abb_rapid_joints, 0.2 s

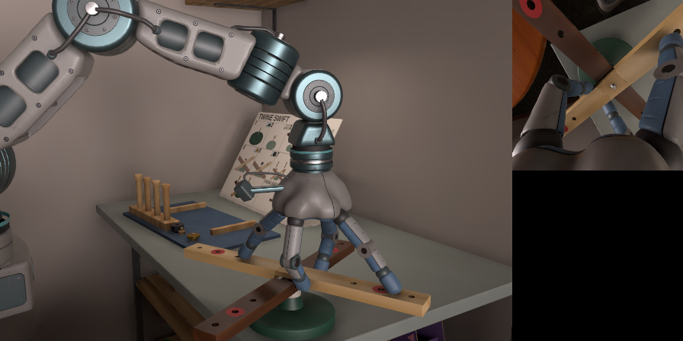R joints 91 -58 37 80 -2 61 -46, 446 -415 77, 3 1 -100, 97 24 3, 29, tips 0 -24 155, 119 0 141, 0 24 156, -121 0 141. Torso joints 542. Camera -59 -867 353, 65 74 -17, 75 -66 -1
MoveAbsJ [91.2,-57.6,37.3,80.5,-2.4,61.1,-45.6], vmax, fine, tool0;
g_MoveTo 28.7;
Set_thumb [0.0,-23.8,155.1];
Set_index [119.4,0.0,141.4];
Set_middle [0.0,23.9,155.7];
Set_ring [-120.5,0.0,141.0];
Set_torso [542.1];

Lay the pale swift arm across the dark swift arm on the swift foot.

MoveAbsJ [91.4,-57.6,37.6,80.7,-2.5,60.6,-45.6], vmax, fine, tool0;
g_MoveTo 13.8;
Set_thumb [0.0,5.3,137.0];
Set_index [113.1,0.0,146.2];
Set_middle [0.0,-22.0,118.8];
Set_ring [-113.9,0.0,146.1];
